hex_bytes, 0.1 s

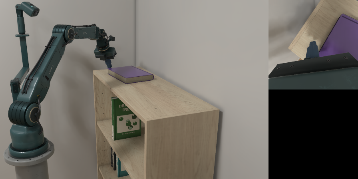R -142 349 1586, 18 87 47, 93 0 -36, 0. Camera 1438, 0 30 96, 100 0 0

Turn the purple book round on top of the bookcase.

78383F7D27ED816836FFF
